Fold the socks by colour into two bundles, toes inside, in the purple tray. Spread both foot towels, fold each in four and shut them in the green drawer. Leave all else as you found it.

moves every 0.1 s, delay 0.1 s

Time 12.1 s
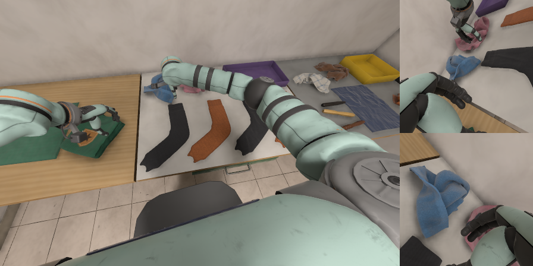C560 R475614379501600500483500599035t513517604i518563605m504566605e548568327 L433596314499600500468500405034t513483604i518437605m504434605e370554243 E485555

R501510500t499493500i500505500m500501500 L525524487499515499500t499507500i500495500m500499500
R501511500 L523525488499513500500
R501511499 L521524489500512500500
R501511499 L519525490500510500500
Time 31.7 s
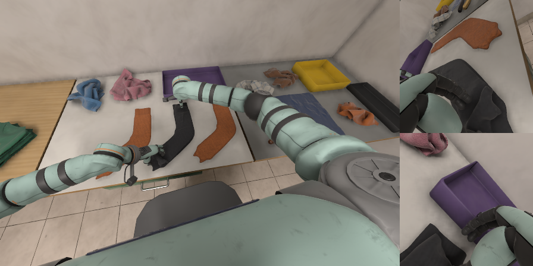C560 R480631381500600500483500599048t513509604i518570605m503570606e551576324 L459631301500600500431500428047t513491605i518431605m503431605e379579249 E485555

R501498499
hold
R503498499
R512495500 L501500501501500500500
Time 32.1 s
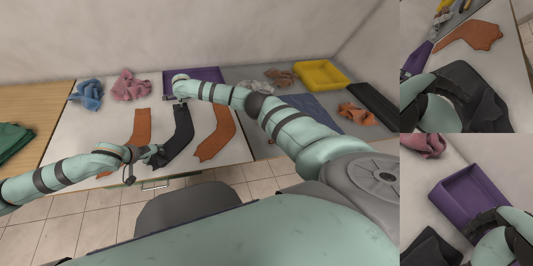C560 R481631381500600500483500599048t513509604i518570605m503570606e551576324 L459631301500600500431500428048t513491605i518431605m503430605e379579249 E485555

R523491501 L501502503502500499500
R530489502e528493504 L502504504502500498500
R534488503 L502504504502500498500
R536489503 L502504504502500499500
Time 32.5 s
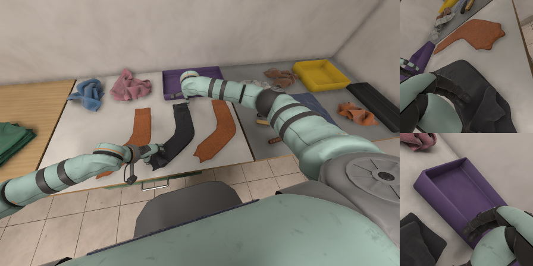C560 R493627382500600500483500599048t513509604i518570605m503570606e563573325 L460633303502600502431503428048t513491605i518431605m503430605e380581248 E485555

R536490504 L501505503501500499500
R535492505 L500506501
R536493505 L500506499
R536494505 L501506499
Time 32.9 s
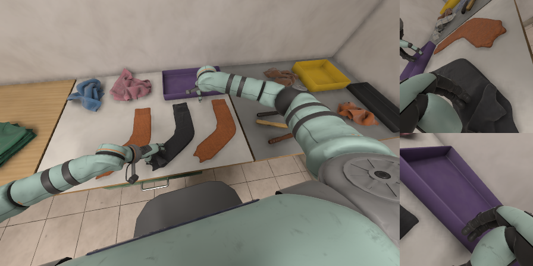C560 R508624384500600500483500599048t513509604i518570605m503570606e577571323 L460636304503600503431505428048t513491605i518431605m503430605e380583247 E485555

R536495505 L501506499
R533495505 L501505499
R527496504 L500504499
R516497502
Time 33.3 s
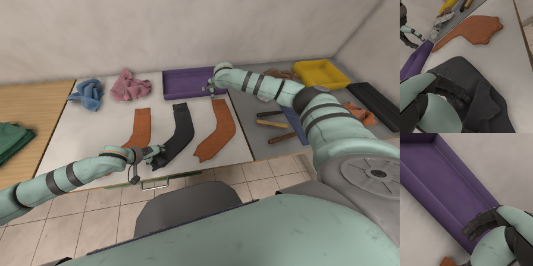C560 R522622387500600500483500599048t513509604i518570605m503570606e587569320 L460639304503600503431505428048t513491605i518431605m503430605e381584247 E485555

hold
hold
hold
L500501499
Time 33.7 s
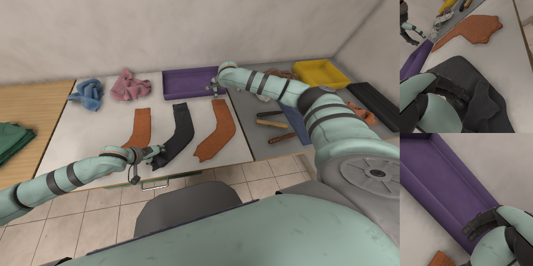C560 R524622387500600500483500599048t513509604i518570605m503570606e588568320 L460639304503600503431505428048t513491605i518431605m503430605e381584247 E485555

Lt499501500
R499499499 L500500499
hold
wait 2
L500500500t500495500i500505500m500505500
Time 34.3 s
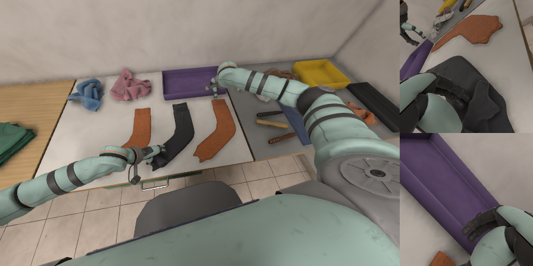C560 R524622387500600500483500599048t513509604i518570605m503570606e588568320 L460639305503600503431504428048t513491605i518431605m503431605e381584247 E485555

R500498499
L501500501i500505500m500505500
L502500501t500495500i500505500m500505500
L502500501i500505500m500505500
L502500502t500496500i500505500m500505500
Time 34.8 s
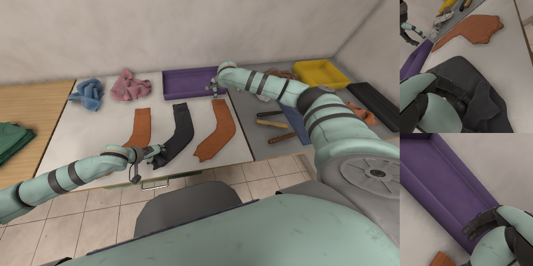C560 R524622387500600500483500599048t513509604i518570605m503570606e588568320 L460639305503600503431504428039t512488605i518437605m504437605e382585248 E485555

L503500502t500495500i500505500m500505500
L503500501i500505500m500505500
L502500501t500495500i500505500m500505500
L502501502500500500500t500495500i500505500m500505500
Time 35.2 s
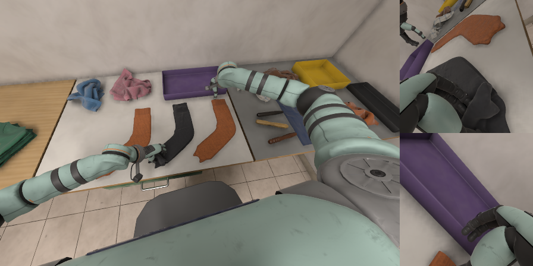C560 R524622387500600500483500599048t513509604i518570605m503570606e588568320 L461639306503600503431504428030t512485605i518442605m504442605e382585249 E485555

L503501502t500494500i500505500m500505500
L503500502t500494500i500505500m500505500
L502501502t501494500i500505500m500505500
L502501501500500500500t501493500i500505500m500505500
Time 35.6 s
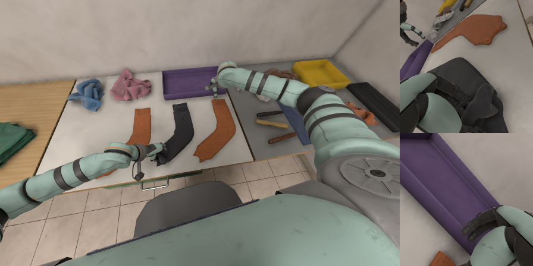C560 R524622387500600500483500599048t513509604i518570605m503570606e588568320 L462639308503600503431504428020t512481605i518448605m504448605e383586250 E485555

L502500501t500493499i500505500m500505500
L502501501t500493499i500506500m500505500
L502501500t500493500i500506500m500505500
L502500500500500501500i500506500m500505500
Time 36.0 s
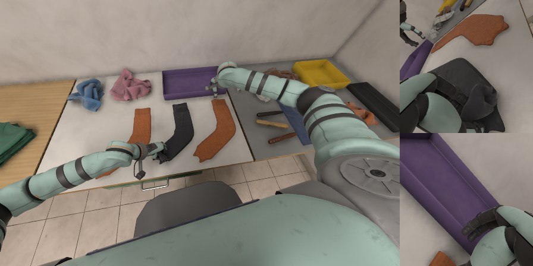C560 R523622387500600500483500599048t513509604i518570605m503570606e588568320 L463639308503600503431504428009t512476605i518453606m504454605e384586251 E485555

Lt500494500i500507499m500505500
L500501499t500491499i500507498m500506500
Lt500496499m500506500
Lt502479493i498512495m500506497
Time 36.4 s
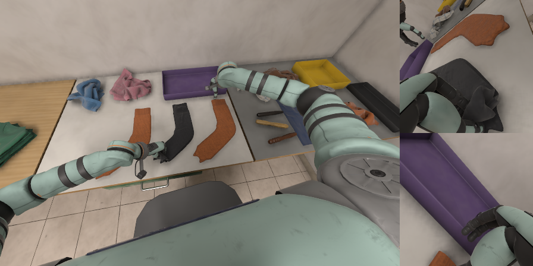C560 R523622387500600500483500599048t513509604i518570605m503570606e588568320 L463639309502600503431504428004t512475606i518457606m503458606e384586252 E485555

Lt505464483i497522488m501511493
Lt507454473i496529482m502514490
Lt508455473
hold
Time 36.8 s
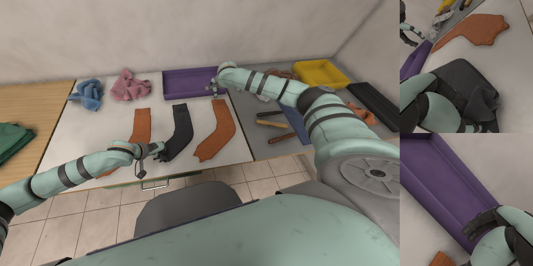C560 R523622387500600500483500599048t513509604i518570605m503570606e588568320 L463639309502600503431503428002t512473605i518459605m503459606e384586252 E485555

hold
L501495501498499501500t507455473
L502489502496499503500
L503486503496499504500
L504484505496499504500i495528481m502515490
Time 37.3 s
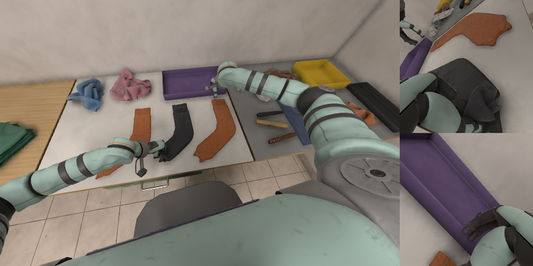C560 R524622387500600500483500599048t513509604i518570605m503570606e588568320 L464636309499600499432499427001t512473605i518459605m503459606e385584256 E485555

L504485506496499504500
L505486507495498504500
L505487508495497504500
L505489509495497504500
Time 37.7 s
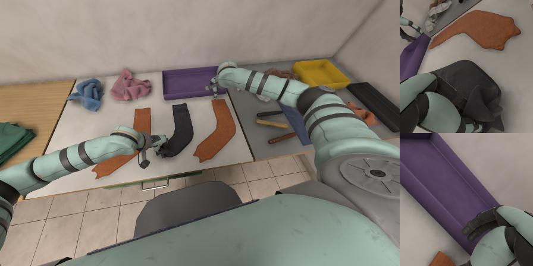C560 R524622387500600500483500599048t513509604i518570605m503570606e588568320 L466630312493599492434489426001t512473605i518459605m503459606e388579265 E485555

L506490510495497505500
L506491511495496505500
L507492511494496504500
L507493512494496505500
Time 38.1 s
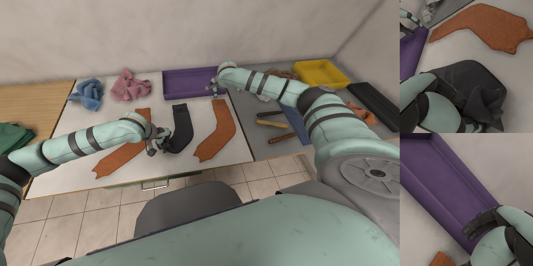C560 R524622387500600500483500599048t513509604i518570605m503570606e588568320 L468627317487598483439478424001t512473605i518460605m503459606e394575275 E485555

L507494513494496505500
L508495513494496504500
L507496512494496504500
L505496511495497504500
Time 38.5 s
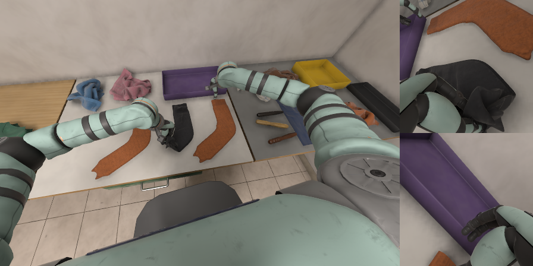C560 R524622387500600500483500599048t513509604i518570605m503570606e588568320 L471625323481594473446467423001t511474605i518460605m504459606e402571283 E485555

L503497506i495527482
hold
hold
L499499498500500500500
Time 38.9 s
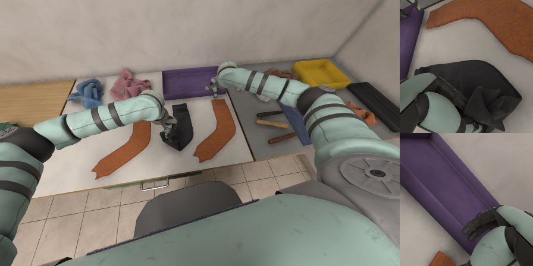C560 R523622387500600500483500599048t513509604i518570605m503570606e588568320 L472624325479593469448463423001t511474605i518460605m504459605e404570285 E485555

hold
hold
hold
L502500503498499501500
L505501508497498502500
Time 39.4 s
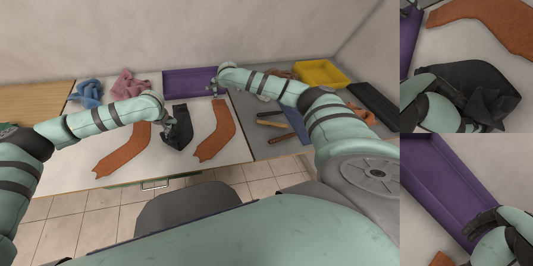C560 R524622387500600500483500599048t513509604i518570605m503570606e588568320 L472624325479592468449462423001t511474605i518460605m504459605e405570286 E485555

L507501512496497503500
L508502513495497503500
L508502514495497503500
L508503514495497503500
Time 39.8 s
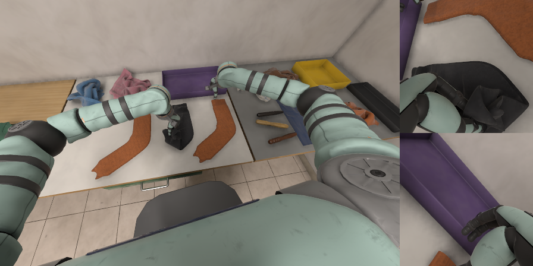C560 R523622387500600500483500599048t513509604i518570605m503570606e588568320 L475626330476589461454454424001t511474605i518460605m504459605e414568291 E485555

L507504513496497503500
L507504512496497503500
L507505512496497502500t508454472
L506508511496497502500
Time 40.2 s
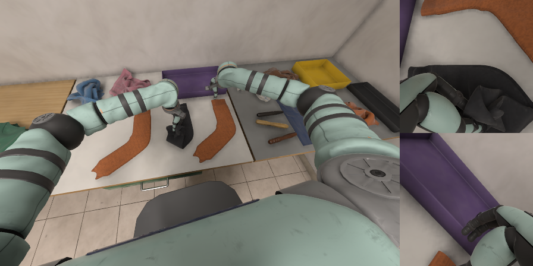C560 R524622387500600500483500599048t513509604i518570605m503570606e588568320 L479628337474584453460446426001t511474605i518460605m504459605e424568295 E485555

L505509510496497502500
L505510511497497502500
L505510510497497502500
L504508507497498502500
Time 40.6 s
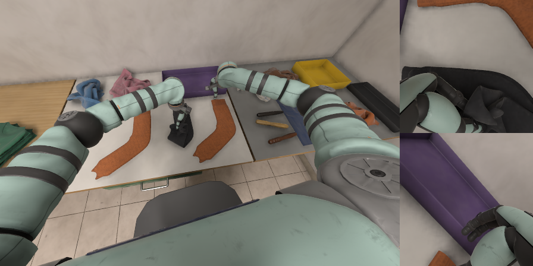C560 R523622387500600500483500599048t513509604i518570605m503570606e588568320 L482633342474580446465440428001t511474605i518460605m504460605e435569297 E485555

L502504503499499501500
Li495527482
hold
hold
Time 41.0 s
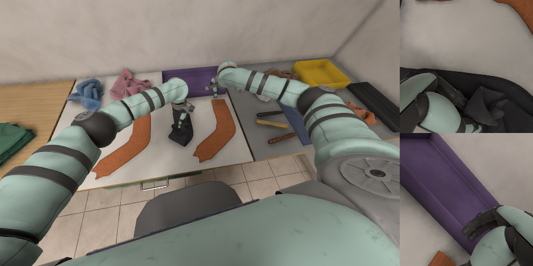C560 R523622387500600500483500599048t513509604i518570605m503570606e588568320 L482635343474579444467438429001t511474605i518460605m504460605e438570297 E485555

hold
hold
L498498498
L498498497
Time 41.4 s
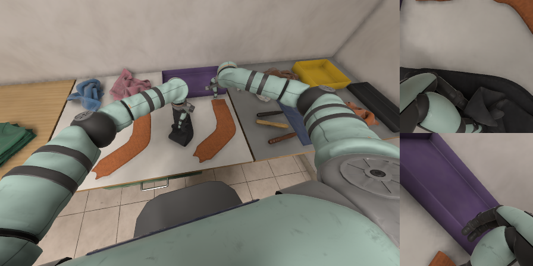C560 R523622387500600500483500599048t513509604i518570605m503570606e588568320 L482635343474579444467438429001t511474605i518460605m504460605e438570297 E485555

hold
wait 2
Lt507458476i496523485m501512492
Lt504476490i499504497m500498498
L499498499t502501498i500485501m500487499
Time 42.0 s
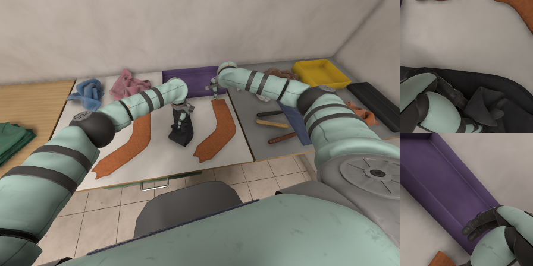C560 R523622387500600500483500599048t513509604i518570605m503570606e588568320 L482635343474579444467438429001t511474605i518460605m504459605e438570297 E485555

Lt502511499i500478501m500483500
Lt502516500i499478499m500482500
Lm500485500
Lt500506500i500495499m500493500
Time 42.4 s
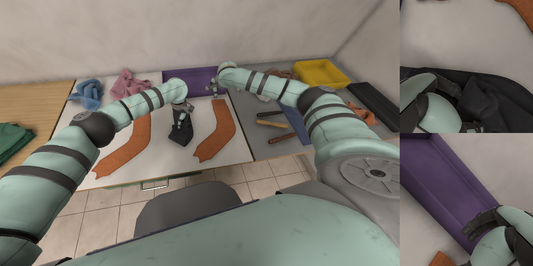C560 R523622387500600500483500599048t513509604i518570605m503570606e588568320 L482635343474579444467438429030t513482604i518439605m503441605e438570297 E485555

Lt499501500
Li500502501
Lt500499500
Lt500499500
L500497499
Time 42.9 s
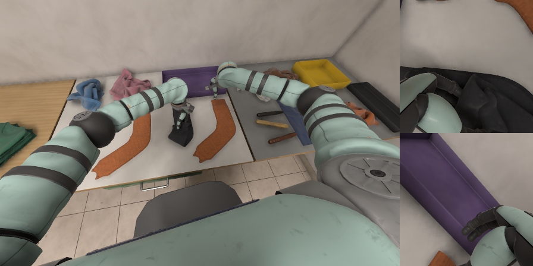C560 R523622387500600500483500599048t513509604i518570605m503570606e588568320 L482635343474579444467438429036t513485604i518437605m503436605e438570297 E485555

hold
L500497499
hold
L499497499
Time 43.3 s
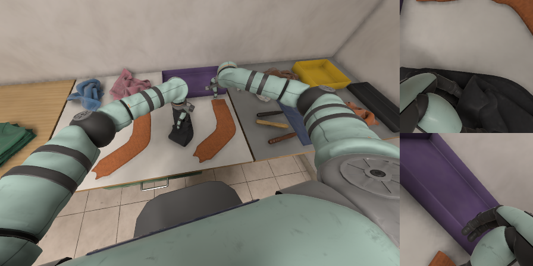C560 R523622387500600500483500599048t513509604i518570605m503570606e588568320 L482634343474579444467438429035t513485604i518437606m503436605e438569297 E485555

L499496499
L500496499
L500496500
L500496500
